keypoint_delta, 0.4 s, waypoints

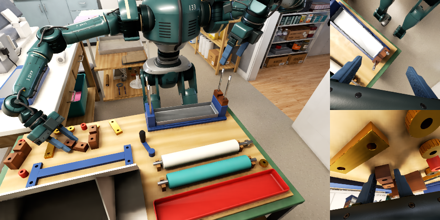R -351 517 407, 63 76 -13, 21 0 98, 37. L 237 271 599, -18 97 19, 75 0 66, 94. Base. Camera 548, 0 66 75, 100 1 0

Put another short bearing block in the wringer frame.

R499500500505500522495500479 L500500500 B500500500
